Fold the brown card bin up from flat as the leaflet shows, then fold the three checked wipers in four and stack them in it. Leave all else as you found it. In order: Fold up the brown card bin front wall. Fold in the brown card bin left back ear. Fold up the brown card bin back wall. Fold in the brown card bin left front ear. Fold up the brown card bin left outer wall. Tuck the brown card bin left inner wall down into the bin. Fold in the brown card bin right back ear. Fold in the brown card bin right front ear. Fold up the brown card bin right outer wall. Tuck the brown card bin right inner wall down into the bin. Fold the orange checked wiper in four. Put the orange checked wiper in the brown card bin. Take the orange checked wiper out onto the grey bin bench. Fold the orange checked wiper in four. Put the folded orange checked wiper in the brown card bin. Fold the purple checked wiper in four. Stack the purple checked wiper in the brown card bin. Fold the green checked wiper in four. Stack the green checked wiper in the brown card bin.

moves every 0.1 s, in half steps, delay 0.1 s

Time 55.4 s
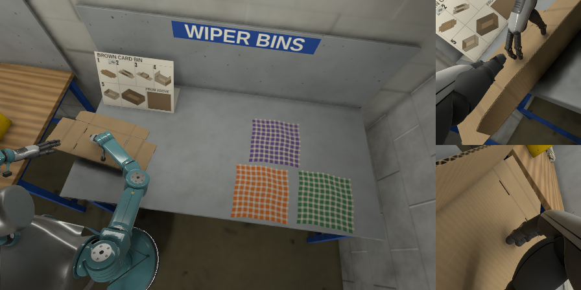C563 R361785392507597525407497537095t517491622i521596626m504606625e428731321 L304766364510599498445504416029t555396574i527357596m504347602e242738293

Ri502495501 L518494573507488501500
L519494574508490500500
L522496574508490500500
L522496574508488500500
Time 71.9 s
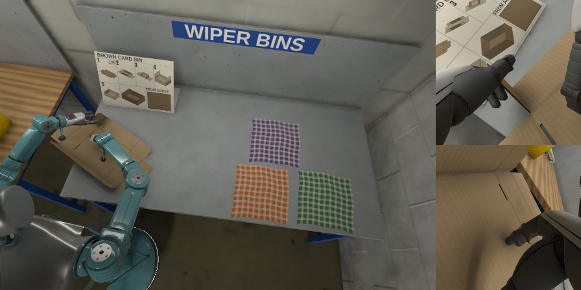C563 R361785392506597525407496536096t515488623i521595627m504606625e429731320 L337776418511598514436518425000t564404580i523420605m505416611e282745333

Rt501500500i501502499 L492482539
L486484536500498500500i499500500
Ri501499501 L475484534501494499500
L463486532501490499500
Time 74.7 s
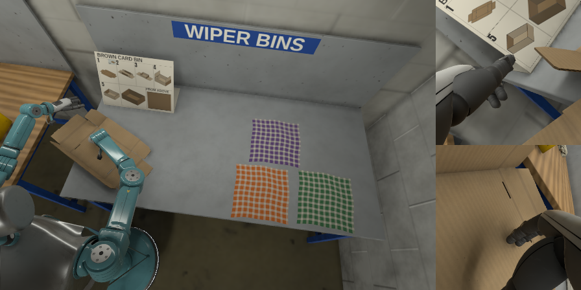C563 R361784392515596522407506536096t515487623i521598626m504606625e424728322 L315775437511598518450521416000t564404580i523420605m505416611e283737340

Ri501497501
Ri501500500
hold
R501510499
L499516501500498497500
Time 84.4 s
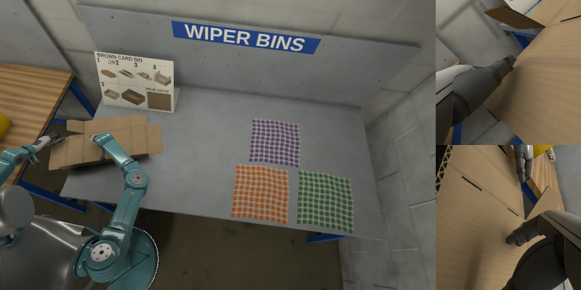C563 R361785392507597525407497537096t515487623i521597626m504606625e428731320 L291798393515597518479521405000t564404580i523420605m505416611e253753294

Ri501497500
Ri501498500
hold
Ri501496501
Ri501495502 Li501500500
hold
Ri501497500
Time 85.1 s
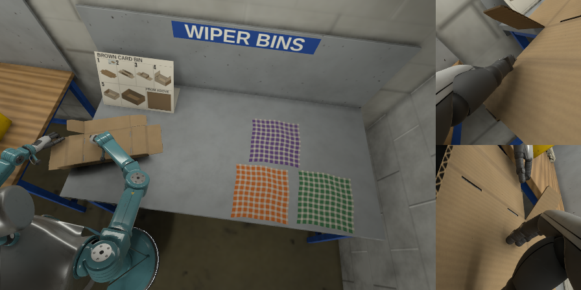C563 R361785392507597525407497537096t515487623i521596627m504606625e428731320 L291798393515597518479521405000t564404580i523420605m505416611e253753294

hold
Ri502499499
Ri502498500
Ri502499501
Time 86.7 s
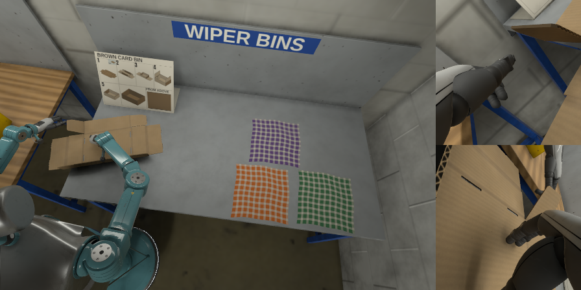C563 R361785392507597525407497537096t515487623i521597626m504606625e428731320 L293785417507599511476512404000t564404580i523420605m505416611e263747320

L544478550496500507500
Ri500496501 L567486542495500506500
Ri500495501 L578492533496500504500
L576498523497502506500
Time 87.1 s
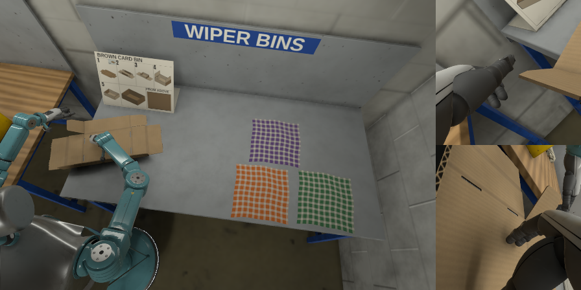C563 R361785392507597525407497537096t515487623i521597626m504606625e428731320 L306782426503600507475508403000t564404580i523420605m505416611e275744331

Ri500494501 L567508512
L563522505
Ri500493502 L552534502
L538538499
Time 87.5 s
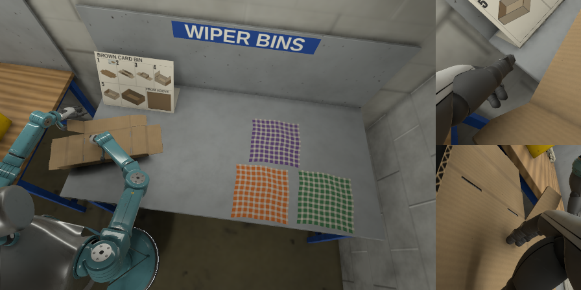C563 R361785392507597525407497537096t515487623i521597626m504606625e428731320 L319786427501600506475507404000t564404580i523420605m505416611e285745334

L524538495
Ri501494501 L514538491
Ri501495501 L508534488
L506522484
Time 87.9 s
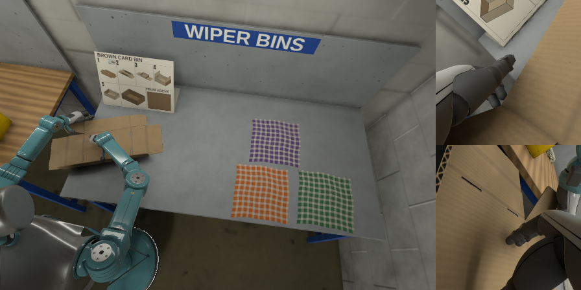C563 R361785392507597525407497537096t515487623i521596627m504606625e428731320 L323793425501600507475507404000t564404580i523420605m505416611e287748333

Ri501496500 L506510478
Ri501497500 L504504474
L506500476
Ri501497501 L505494486
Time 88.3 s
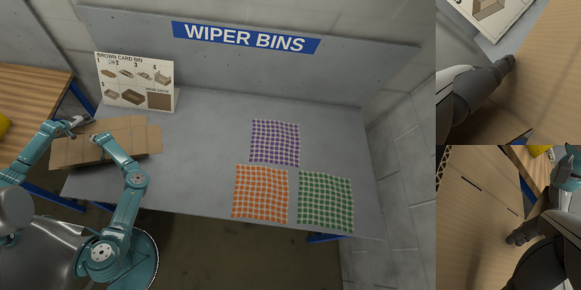C563 R361785392507597525407497537096t515487623i521597626m504606625e428731320 L324794420501600507475507404000t564404580i523420605m505416611e285751329

L504486493
Ri501496501 L504476496
L504472496i500501500
L504472496
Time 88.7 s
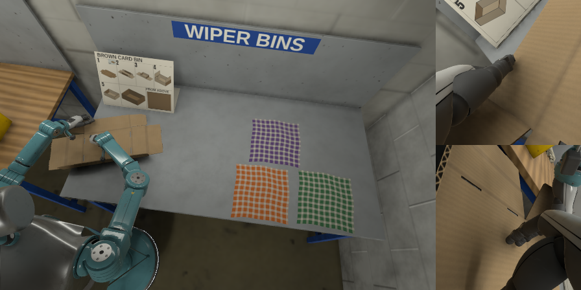C563 R361785392507597525407497537096t515487623i521596626m504606625e428731320 L325790418501600506475506403000t564404580i523419605m505416611e283751329

Ri500497500 L504472493
L504472490500500500500
Ri500497501 L502476489i500502500
L502482491
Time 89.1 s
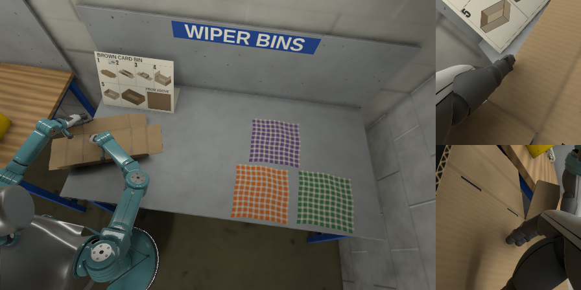C563 R361785392507597525407497537096t515487623i521597626m504606625e428731320 L325785416501600506475506403000t564404580i523418606m505416611e282750329

L503488494
Li500503499
Ri501498500
Li500503498
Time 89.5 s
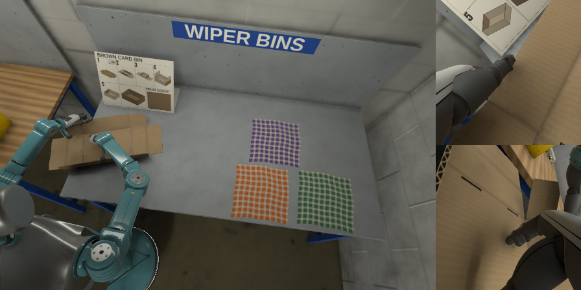C563 R361785392507597525407497537096t515487623i521596627m504606625e428731320 L326783416501600506475506403000t564404580i523419606m505416611e282750329

Ri501499500
hold
Li501503498
Ri500499500 L500496500
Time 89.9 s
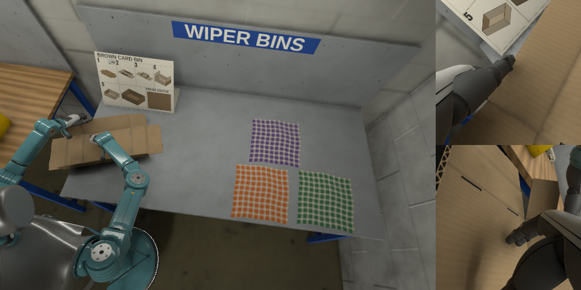C563 R361785392507597525407497537096t515487623i521597626m504606625e428731320 L326783416501600506475506403000t564404580i523419605m505416611e282750329

L501494499
L503490494i500503498
L505484488503500497500
L505482486
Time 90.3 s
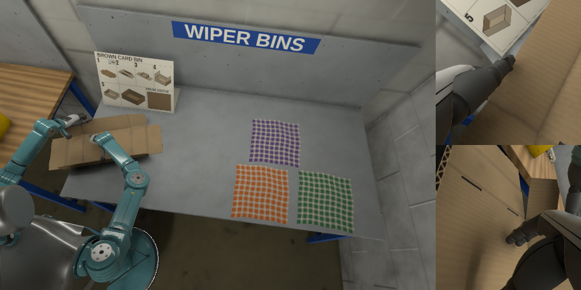C563 R361785392507597525407497537096t515487623i521597626m504606625e428731320 L326782414502600506475506403000t564404580i523420605m505416611e281751328

L506482484
Ri500498500 L505484483
L503486481
Ri500497501 L505490480
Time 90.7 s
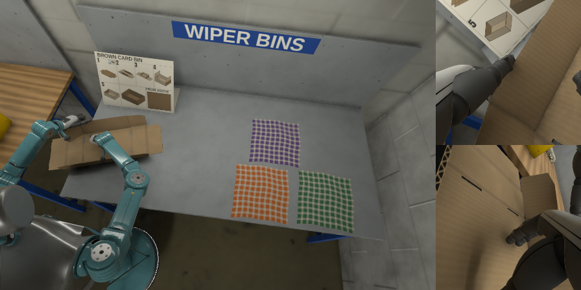C563 R361785392507597525407497536096t515487623i521597626m504606625e428731320 L327779410502600506475507403000t564404580i523420605m505416611e279751327

L506492478i500502499
Ri500496501 L504494477
Ri500495501 L504496477
Ri500496501 L506498478
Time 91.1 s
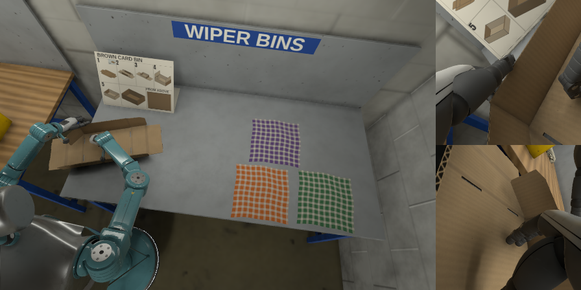C563 R361785392507597525407497536096t515487623i521596626m504606625e428731320 L328777406502600507475507403000t564404580i523419605m505416611e278753324

Ri501496501 L505500483
L504502487
Ri501497500
L501502496500502500500
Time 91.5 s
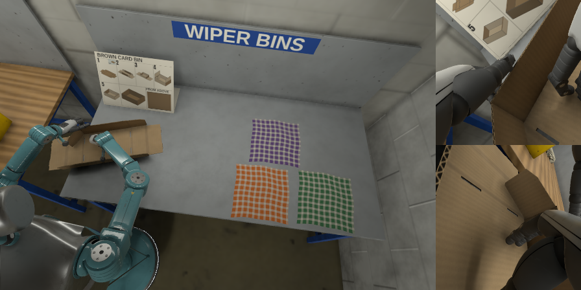C563 R361785392507597525407497536096t515487623i521596627m504606625e428731320 L328777403502600507476507403000t564404580i523418605m505416611e277753323

hold
Ri500498501 Li501504499
Li501505499
Ri500497501
R503514500
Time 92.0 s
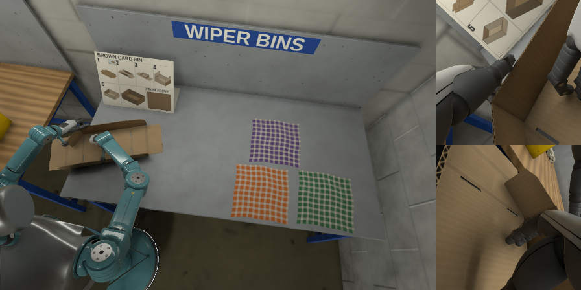C563 R361785392507597525407497536096t515487623i521596627m504606625e428731320 L328777403502600507475507403000t564404580i523418605m505416611e277753323

Ri500498500 Li500506499
hold
Ri500499500
Li500506498
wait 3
Li501506498
hold
hold
Li500507498
Ri499498500
hold
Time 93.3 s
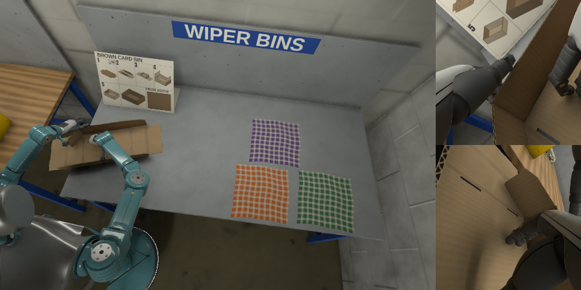C563 R361785392507597525407497536096t515487623i521596626m504606625e428731320 L328777403502600507476507403000t564404580i523420605m505416611e277753323

R504512501
Ri499497501 Li500506497
R504512501
hold
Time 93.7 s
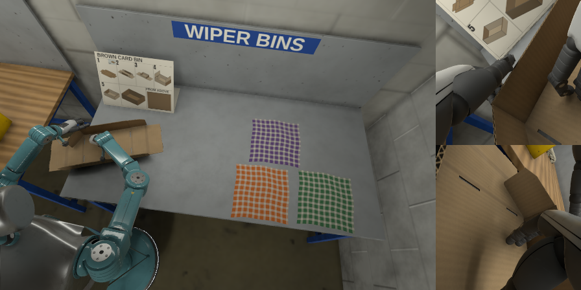C563 R361785392507597525407497536096t515487623i520595627m504606625e428731320 L328777403502600507475507403000t564404580i523421604m505416611e277753323

Ri500499500
Li501504498
Ri500500499
Ri500499500
Ri500498501 Li500503499
Ri499497501
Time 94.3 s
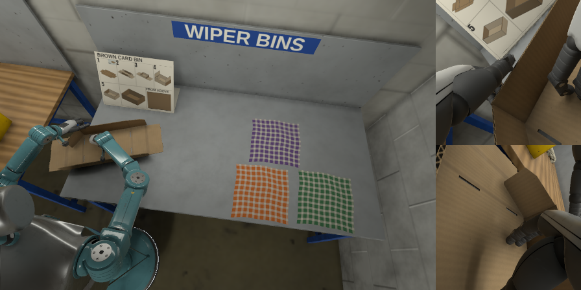C563 R361785392507597525407497536096t515487623i521596626m504606625e428731320 L328777403502600507475507403000t564404580i523421604m505416611e277753323

hold
Ri500499500
Li500503499
Ri500499500
Li500502499
Ri499500500
Li501502499
hold
Ri500499500
Ri500498501
R503512500i501497501 Li500502499
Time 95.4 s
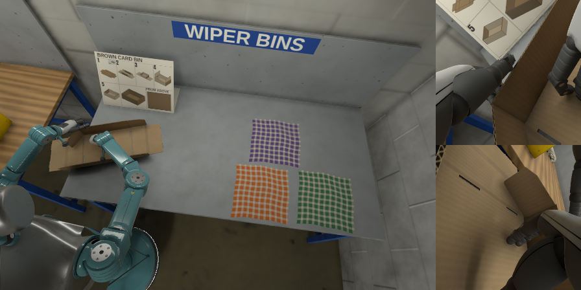C563 R361785392507597525407498536096t515487623i520597626m504606625e428731320 L328777403502600507475507403000t564404580i523420605m505416611e277753323

hold
Ri501499500
hold
R503514500i501500500 Li500501500
hold
Ri501500500
hold
hold
Ri502500500
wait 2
Ri501499500 L499504507
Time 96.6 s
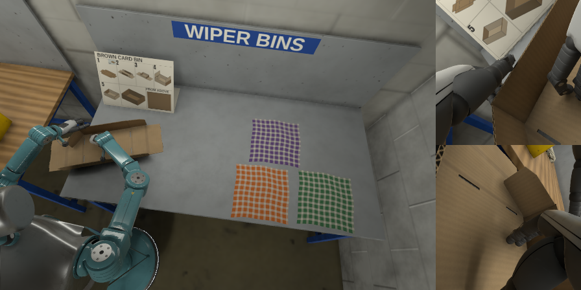C563 R361785392507597525407497537096t515487623i521597626m504606625e428731320 L328777403502600507475507403000t564404580i523420605m505416611e277753323

L498504514
L497508524
L496510531
L495514533
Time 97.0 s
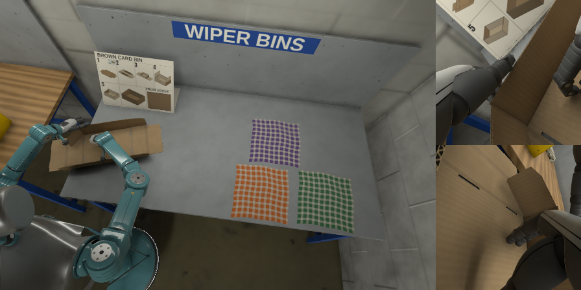C563 R361785392507597525407497537096t515487623i521598626m504606625e428731320 L328777407502600507475507403000t564404580i523420605m505416611e278752325

Ri501498501 L495516533
Ri501497501 L493516532
L494516530
L496514526i500499500
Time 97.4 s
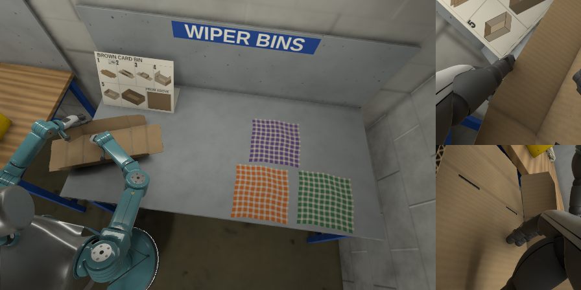C563 R361785392507597525407497537096t515487623i521597626m504606625e428731320 L327780413502600507475507403000t564404580i523421605m505416611e281751328

L495512517
L496506510
hold
Ri501497501
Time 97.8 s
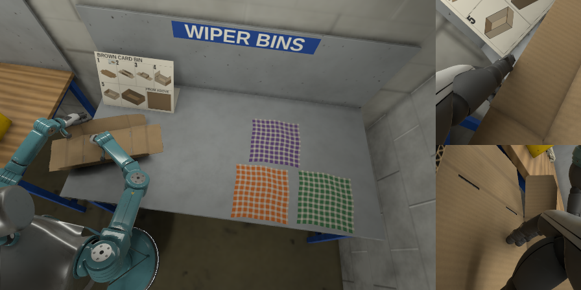C563 R361785392507597525407497537096t515487623i521597626m504606625e428731320 L326782416502600507475507404000t564404580i523420605m505416611e282750329

hold
R503512500 L500502503
R503504500497502494500 L499496507
R501492501496506496500i501498500e499482507 L498490514
R500476500494510500500i501498500e506472511 L492480517499500501500
R501462501494514503500i500504499e512474511 L488470516
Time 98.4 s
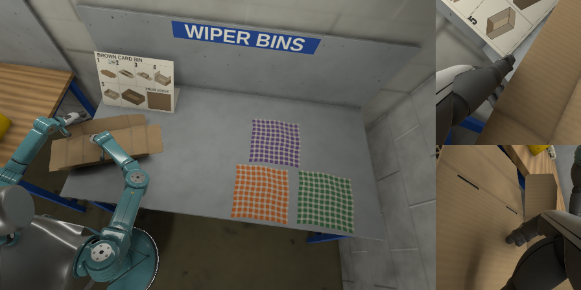C563 R361784392509597523408499540096t515487623i522595627m504606625e429728322 L325781418502600507475507404000t564404580i523420605m505416611e283749331

R510460504496520507500i500509498e520482505 L481456509500506503500
R519462509499528510500i499509498 L473446500499512501500
R529462513501530511500i500506498 L466438493500516500500
R535466515499530513500 L461438489497516500500
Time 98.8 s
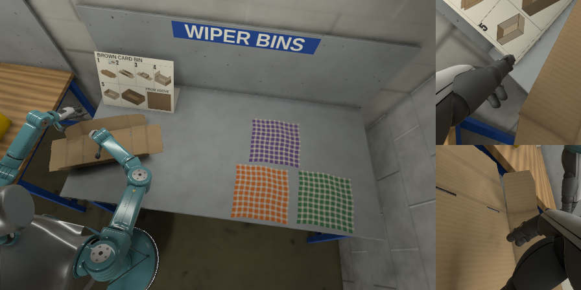C563 R364775393506598520416494555096t515487623i521604625m504606625e435725322 L321770420501600506469506405000t564404580i523420605m505416611e278743333

R535470521499532513500i500501500 L460454485497518500500
R532476521499532513500 L462476482496520499500
R527482521501530511500 L462492479496524499500
R522486523505530510500 L462498476494528497500
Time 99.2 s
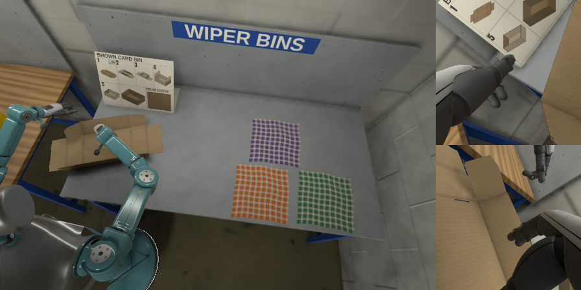C563 R371769397501598519432487573096t515487623i521605624m504606625e439725321 L312762416502600504455504411000t564404580i523420605m505416611e271740332

R518490525505532510500 L462502471494528497500
R517490526505532510500 L461502465494528497500
R517490529505530510500 L463502461494528497500
R516492530505530510500 L462502458493528499500
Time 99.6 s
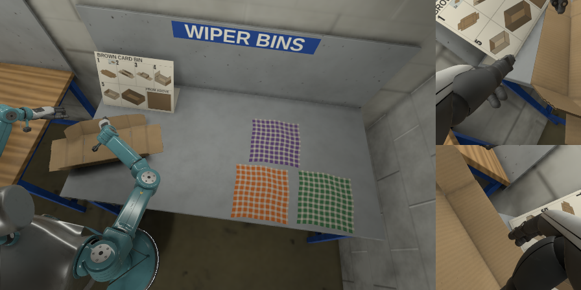C563 R375766403498598522452480586096t515487623i521606624m504606625e439727320 L304762409504600499437502422000t564404580i523420605m505416611e263738328

R514496532505532510500 L462502455493528499500
R513498533506530508500 L464502454494526497500
R510498528506524508500 L470502459496522499500
R505498521503518506500 L479502470496516499500
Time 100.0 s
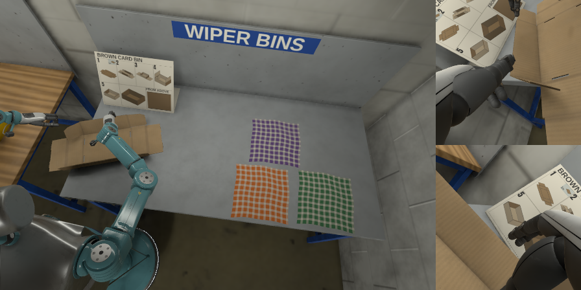C563 R378765410497596526474474593096t515487623i521606624m504606625e435728321 L296762399505600495423500436000t564404580i523420605m505416611e257737323

R503500511503510503500 L491500483497508500500
R502500504 L497500494
hold
hold
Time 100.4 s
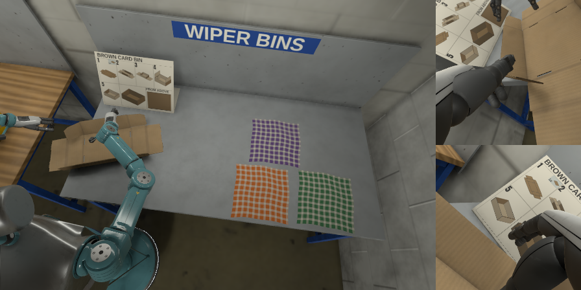C563 R379765412496596528481472594096t515487623i521606624m504606625e434729321 L294762396505600493420500441000t564404580i523420605m505416611e256736322

hold
Rt500497499i500504498m500502499
Rt499490495i500513493m500508495
Rt499483490i500518489m500515491
Rt502480486i500517488m500516489
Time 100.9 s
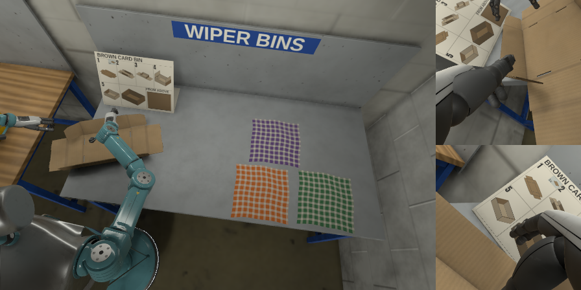C563 R379765412497596528481472594096t514478619i521616619m504613621e434729321 L294762396504600493420499440000t564404580i523420605m505416611e256736322

Rt500485488i500513489m500516488
Rt502491492i500508492m500511491
Rt498497496
hold
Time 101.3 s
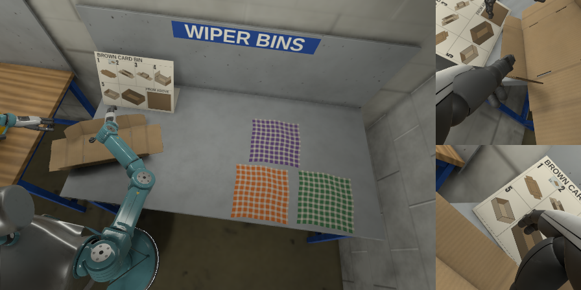C563 R379765412497596528481472594096t516464607i521629607m504629609e434729321 L294762396505600493420499440000t564404580i523420605m505416611e256736322

Rt500500499
Lt500499499i500493504m500497502
Lt497496497i501472509m500480508
Lt495495496i502454504m500458508
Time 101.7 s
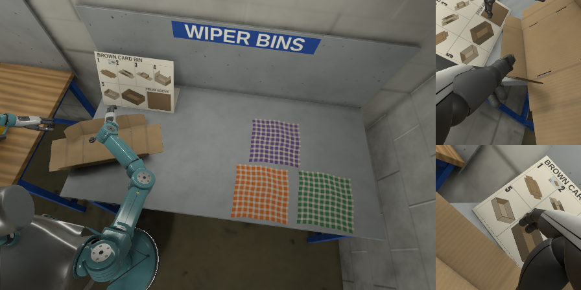C563 R379765412497596528481472594096t515464606i521630607m504630608e434729321 L294762396505600493420499440000t564403579i523411610m505411614e256736322

Lt495494495i503448490m499442494
Lt494495497i503464484m499454486
Lm500476487
Lt496498500i501493494m500491492
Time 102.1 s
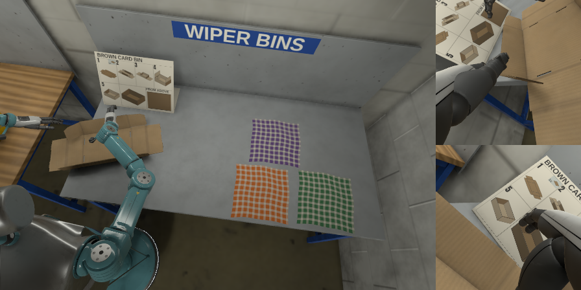C563 R379765412497596528481472594096t515464606i521630607m504630608e434729321 L294762396505600493420499440026t558397574i527360600m504353608e256736322

Lt498499500i500497497m500495495
R499502501 Lm500495496
R498512509497500500500 Lt501501500m500497497
R498524517 Lt501500500i500501500
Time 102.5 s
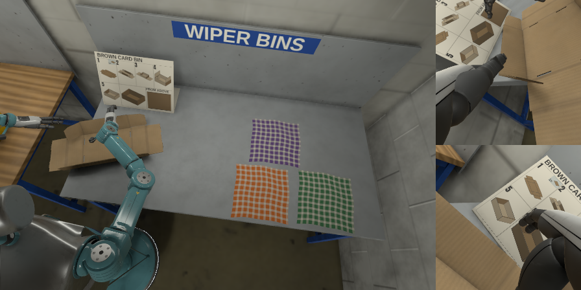C563 R379766413497596527481473594096t515464606i521630607m504630608e432728321 L294762396504600493420499440029t556396574i527359600m504346602e256736322

R497536524496500502500e471490509 Li500501500
R496544526496500502500e465480512 Lt499500500i500497496m500501500
R498542520496500502500e468482509 Lm500501500
R499538510e475490504 Lm500497496
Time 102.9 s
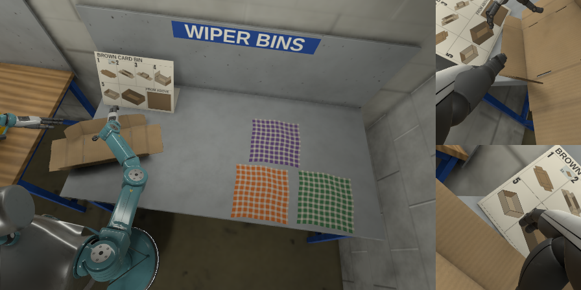C563 R378775418496597524481476595096t515464606i521630607m504630608e425726323 L294762396504600493420499440026t555396574i526360601m504351608e256736322

R499532504e482496502 Lm500495494
R500530500e489500501
R500528497e493504499 Li500501500
R501524496e497508497 Li501497496m500501500
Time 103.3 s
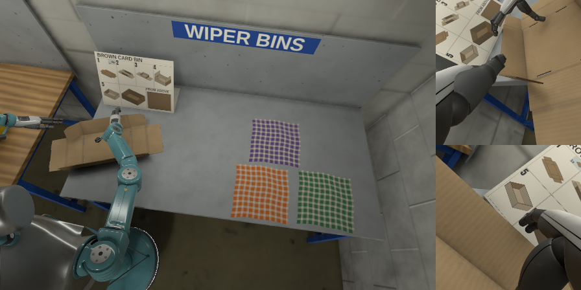C563 R378782418495597524481476595096t515464606i521630607m504630608e422725323 L294762396504600493420499440027t555396574i526360601m504349606e256736322

R503518494 Lm500501500
R501510496 Lm500497496
R501504499
Li500501500m500494493
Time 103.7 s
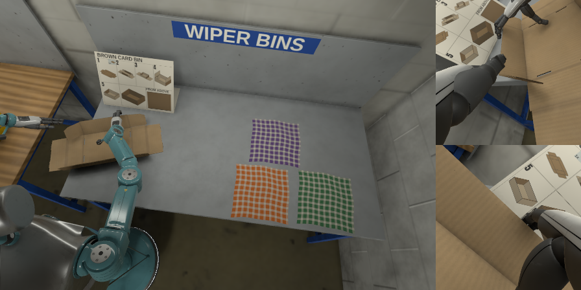C563 R378784417495597524481476595096t515464606i521630607m504630608e423727322 L294762396505600493420499440026t555396574i527359600m504351608e256736322

Li500497496
Li500497496
Lm500501500
R499504501 Lm500497496
R499508501
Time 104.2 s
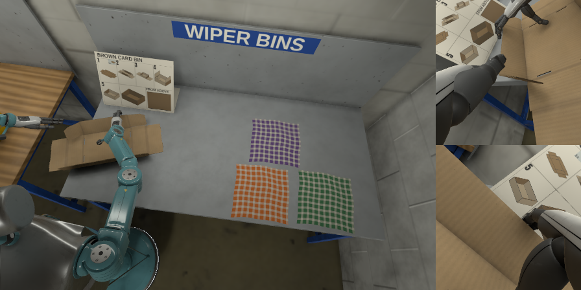C563 R378785417495597524481476595096t515464606i521630607m504630608e422727322 L294762396504600493420499440026t555396574i526360601m504352608e256736322

R499508501
R500510503
hold
R500508500500500500500t500501501
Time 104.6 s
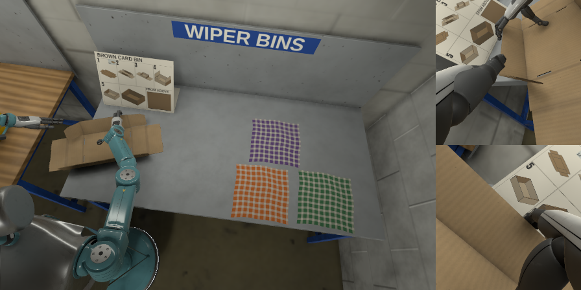C563 R378785417495597523481476595096t515463605i521630607m504630608e420727322 L294762396504600493420499440027t555396574i526360601m504350606e256736322

R501508501
R501508501 Lm500501500
Rt500501502 Lm500497496
hold
